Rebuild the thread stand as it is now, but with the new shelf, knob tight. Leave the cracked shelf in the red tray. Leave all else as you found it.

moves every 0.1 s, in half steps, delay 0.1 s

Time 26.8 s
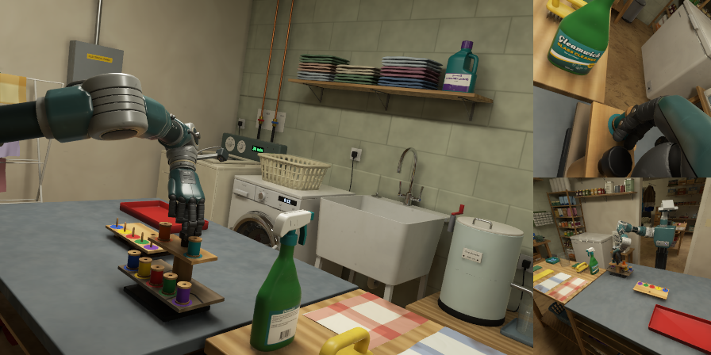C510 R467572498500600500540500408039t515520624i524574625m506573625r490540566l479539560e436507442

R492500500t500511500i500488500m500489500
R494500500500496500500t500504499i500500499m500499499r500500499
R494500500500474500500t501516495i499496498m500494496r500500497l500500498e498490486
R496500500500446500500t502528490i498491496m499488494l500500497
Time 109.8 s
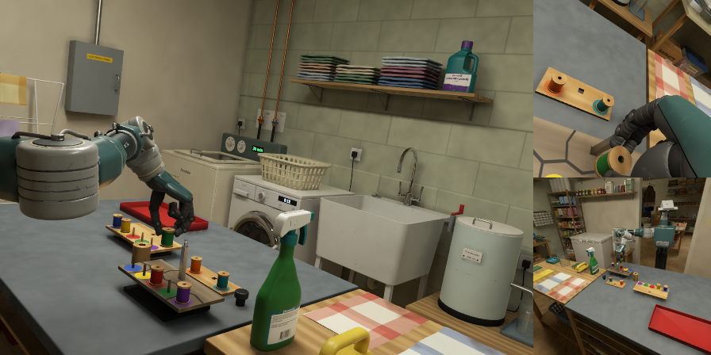C510 R457571493500600500587500550022t515528624i524564625m506566625r490541558l478541553e436529400

R453498606
R453498604e515494608
R453498604e507492610
R453498604e499490612
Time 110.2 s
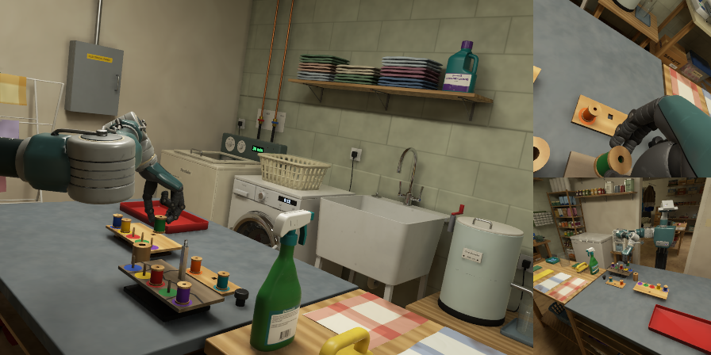C510 R446570517499600500587501550022t515528624i524564625m506566626r490542558l478541553e441528423

R453500606e491492614
R453500606
R453506604
R455514602
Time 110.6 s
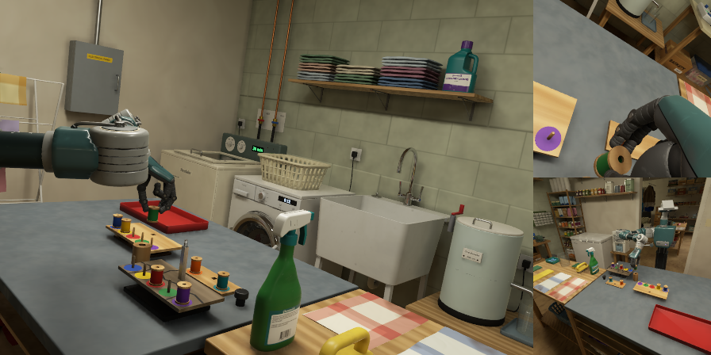C510 R437571539499600500587501550022t515528624i524564625m506566626r490542558l478541553e439526446

R456530596t500507498i499497499
R460546586t501508498m500495498r500501499l500501499e464522588
R470556564t501509498i499496499m500494498e472524560
R482556536502498498500r500501499e482526538
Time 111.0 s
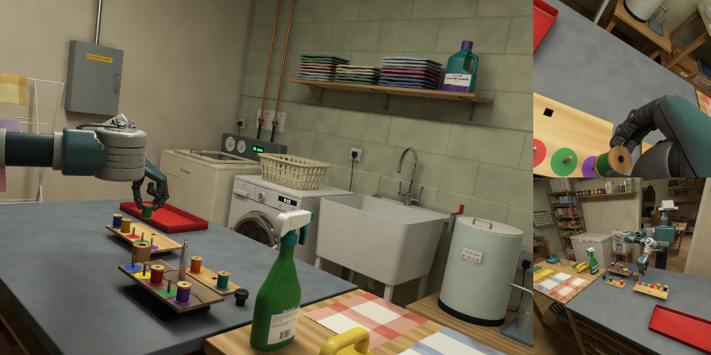C510 R429576559499600499587501550021t515529624i523564625m507566626r490542557l478541552e433529466

R492544514
R494520504t500506499i500498500m500496499
R496504500
hold
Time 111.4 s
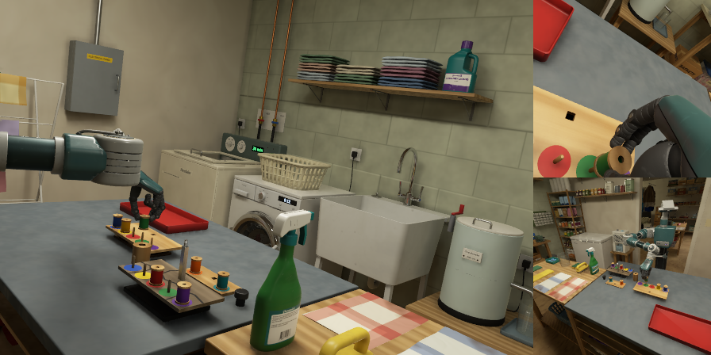C510 R427585564500600500587500550021t515528624i523564625m507565625r490543557l478542552e430533470

hold
hold
R498502500
R500508500502500500500
R500510500
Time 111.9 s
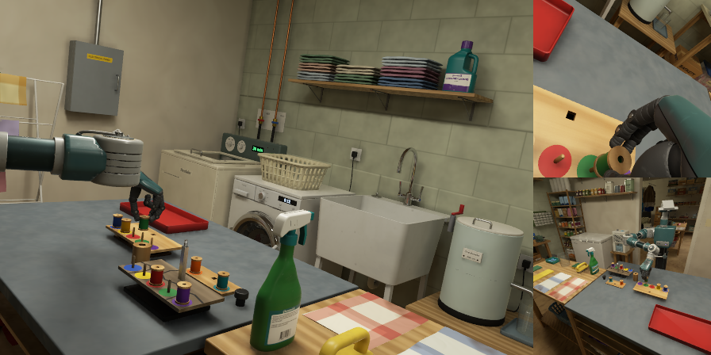C510 R427586564500600500586500550022t515528624i524564625m507566626r490543557l478542552e430533470

R498510500502500500500
R496510500
R496512500
R498512500
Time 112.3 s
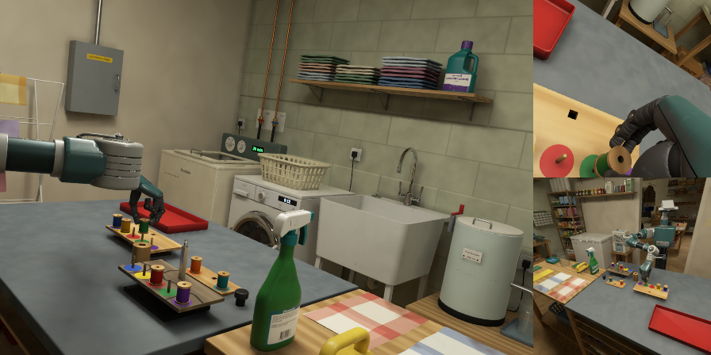C510 R427588564500600501586500550022t515528624i524564625m507566626r490543557l478542552e431535470

R498512500
R496510500
R496510500
R496510500
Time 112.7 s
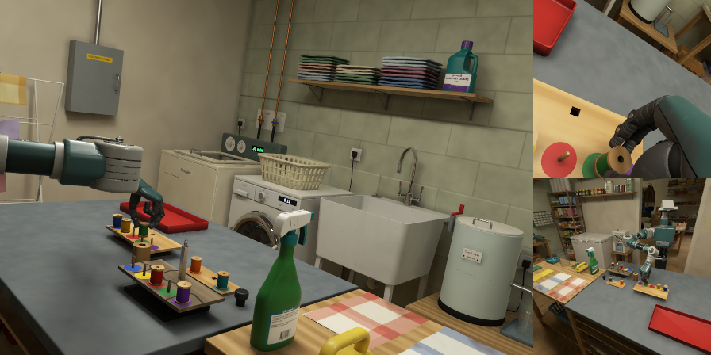C510 R427590564500600501586500550022t515528624i524564625m507566626r490543557l478542552e431536470

R498512498
R498510500
R498510500
R496510500
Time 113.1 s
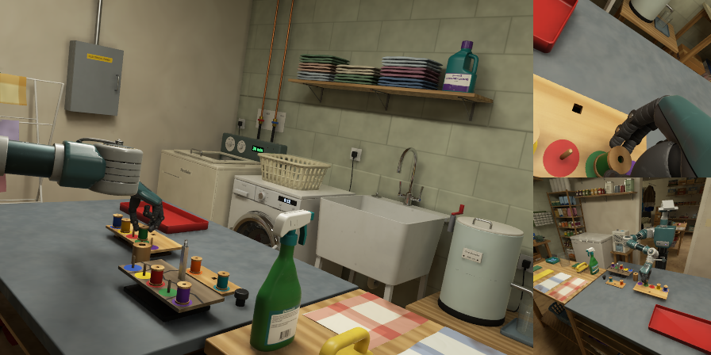C510 R427593564500600501586500550022t515528624i524564625m507566626r490543557l478542552e431538470

R496510500
R498506500
R498502500
hold
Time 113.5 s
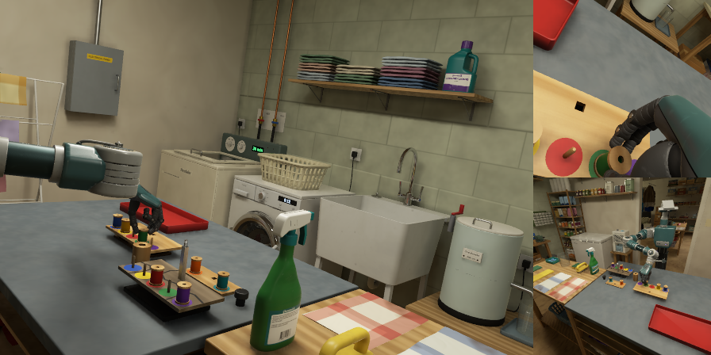C510 R427595564500600501586500550022t515528624i524564625m507566626r490543557l478542552e430539470

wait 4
R496500500
hold
hold
Rt500503499i500499499m500498499
Rt500499500i500499500m500499500
Ri500501500m500501500
Rt500499500i500502500m500502500
Rt500498500i500503500m500503500
R498500498t500497500i500504500m500503500
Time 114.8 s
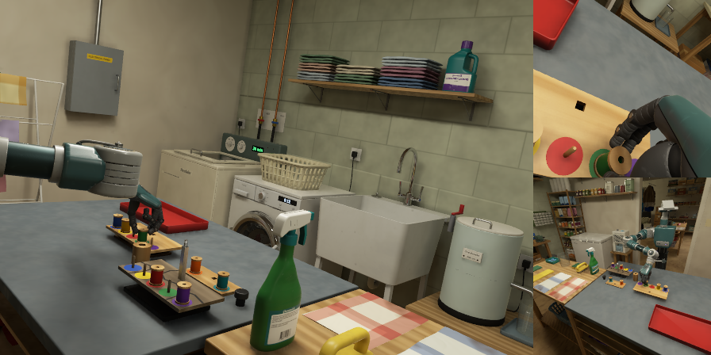C510 R427595564500600501586500550024t515527624i524565625m507566626r490543557l478542552e430539470

Rt500493500i500508500m500507500r500499502l501498502
Ri500507500r500500504l500499503
Rr500499505l501498505
Rr500499503l500499503
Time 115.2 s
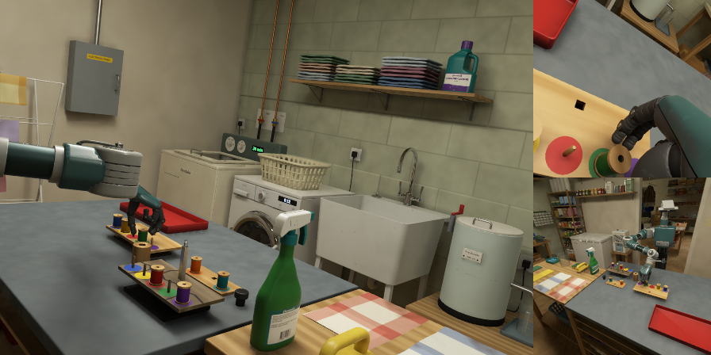C510 R427595564500600501586500550035t515522624i524571625m507572626r490542558l478541553e430539470

Rr500500502l500500503
Rr500500502l500500502
R496490500
R496474500r500500502l501500501
R498448494l501500501e504472496
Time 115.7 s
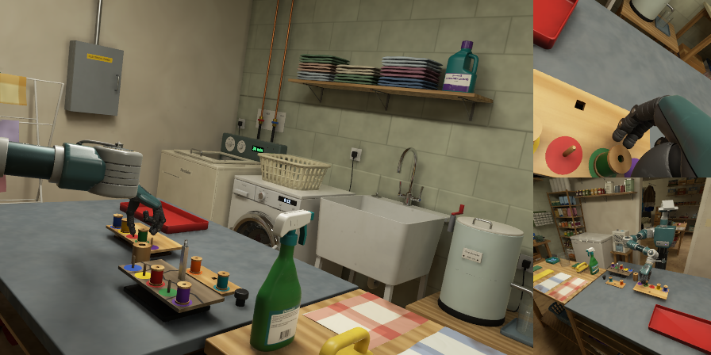C510 R427595563500600501586500550040t515519624i524574625m507575626r490542563l478540558e430539470

R504424482e512456482
R510416458r500499501l500500501
R518426430
R524448408r500499501
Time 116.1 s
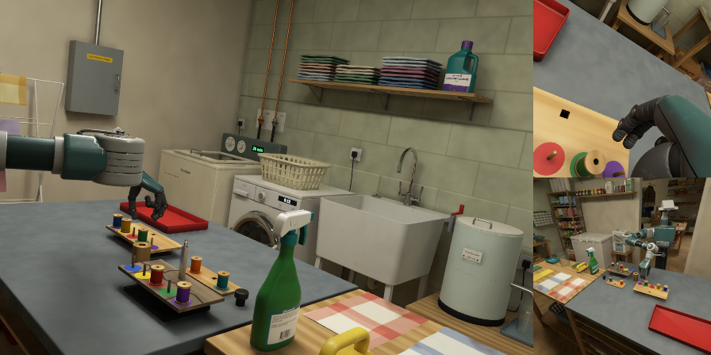C510 R428581560500600502586499550040t515519624i524574625m507575626r490542565l479539559e433531466

R525468396r500499501
R527484392498502502500e527492396
R527492392e521492390
R531498392
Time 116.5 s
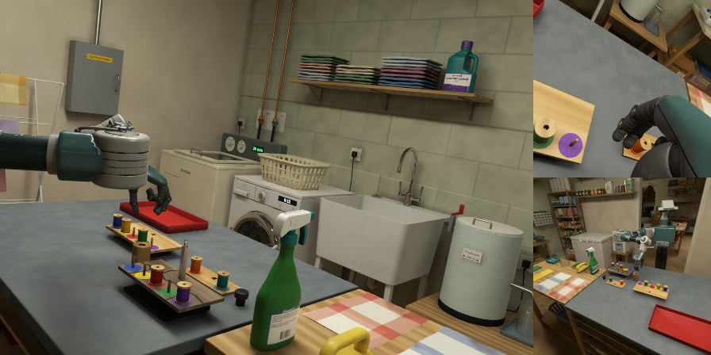C510 R433574540500600502587499550040t515519624i524574625m507575626r490540566l478540559e439528447

R533500392
R539500394498500500500
R543500394
R545500396
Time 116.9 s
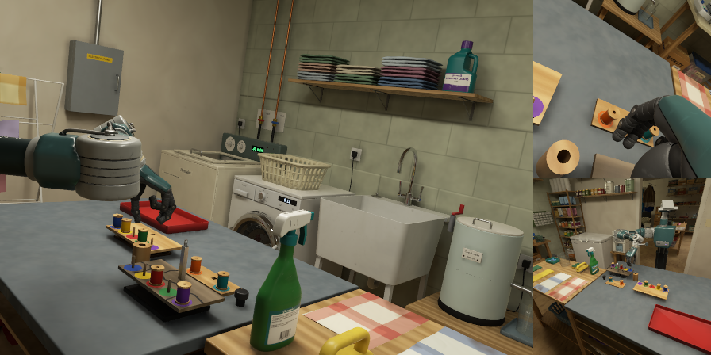C510 R441573518499600501587500550040t515519624i524574625m507575626r490540566l478540559e441529424

R549498400e475504386
R553498402e467500394
R558498404498500498500
R560502404
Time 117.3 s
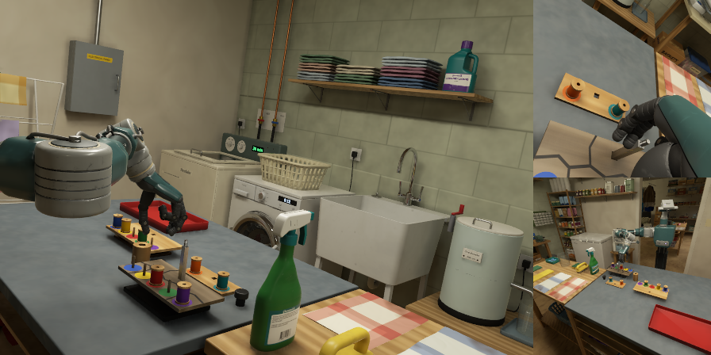C510 R450573500499600501587500549040t515519624i524574625m507575626r490540566l478540559e436530401

R562504406
R560514408
R558526414
R544538430
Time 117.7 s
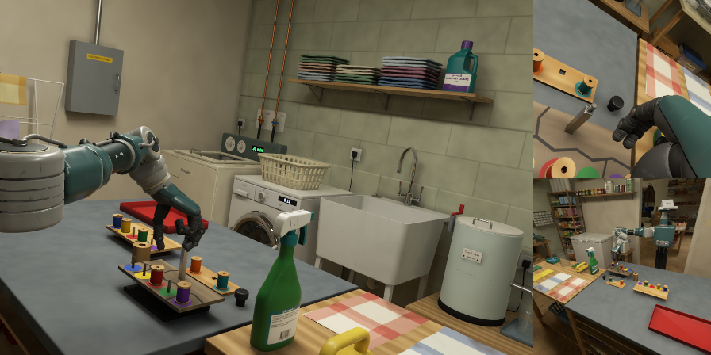C510 R465575478500600500587500550040t515519624i524574625m507575626r490540566l478540559e428531383

R528544456
R510536480
R502518494
hold
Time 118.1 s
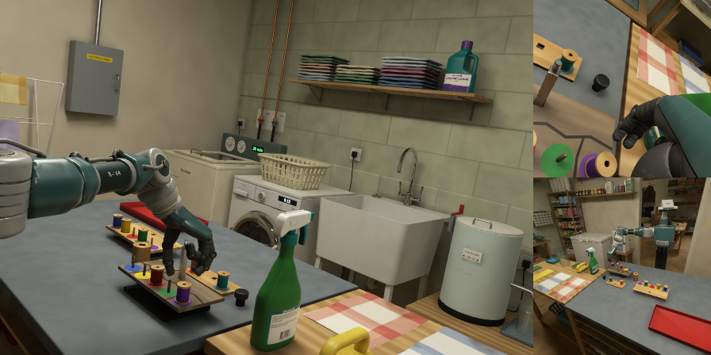C510 R472583467500600500587500550040t515519624i524574625m507575626r490540566l478540559e423532376

hold
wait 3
R496496502
hold
hold
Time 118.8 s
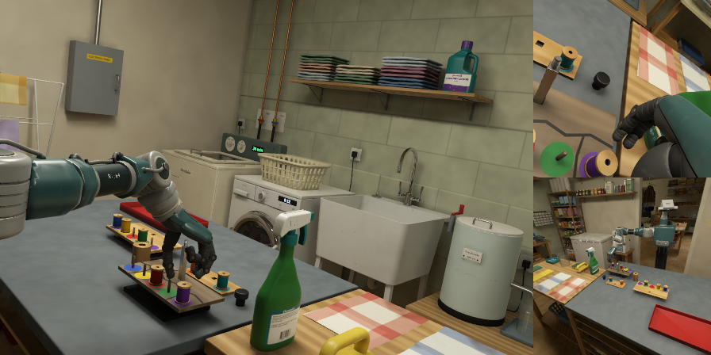C510 R472583467500600500587500550040t515519624i524574625m507575626r490540566l478540559e423532376

hold
R500516502498500500500
R502534502
R500540502
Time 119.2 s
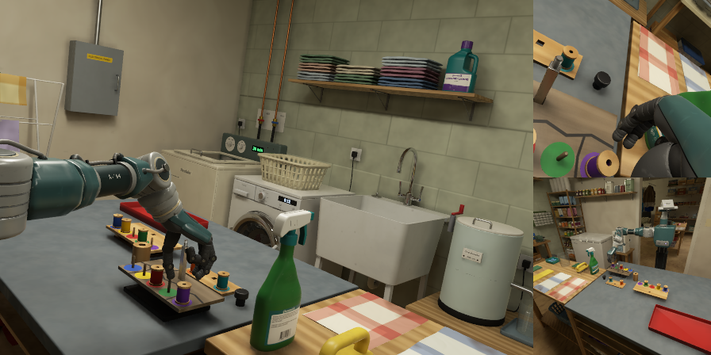C510 R472584468500600500587500550040t515519624i524574625m507575626r490540566l478540559e423532376

R498530500
R496516500
hold
hold
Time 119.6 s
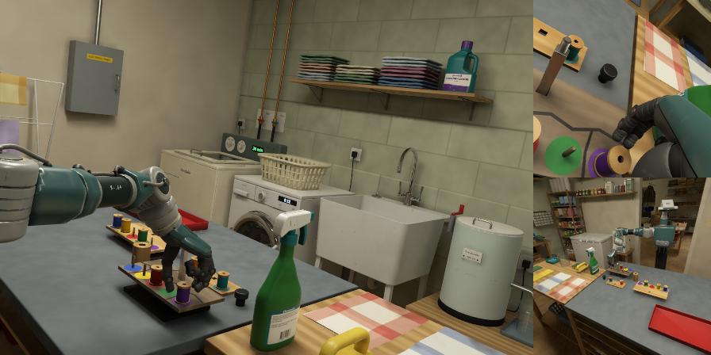C510 R472591468500600499587501550040t515519624i524574625m507575626r490540566l478540559e423533377

R498498500
hold
Rt500506500i500495500m499493500
Rt500511500i500489500m499488499
Rt500512500i500488500m500488499
Rt500504499i500498499m500498499
Rt501506498i499499499m500498498r500500497l501500498
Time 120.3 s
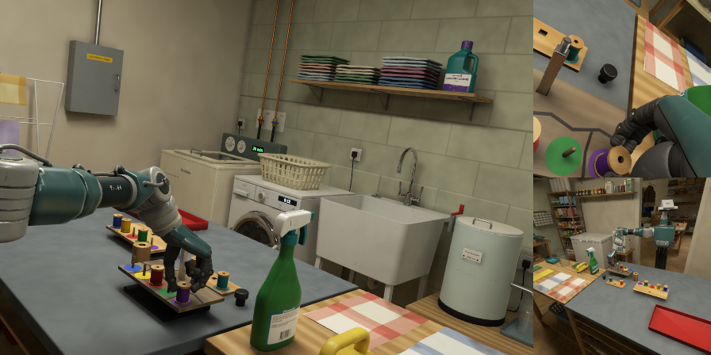C510 R472591468500600499587501550023t515527625i524565626m506565626r490540566l478540559e423533377

Rt501509497i499499499m500496498
R498492500t500508498i499497499r500500497l501500497
R496480500t500505499r500500497
R496466500t499503500i500498500l500500498
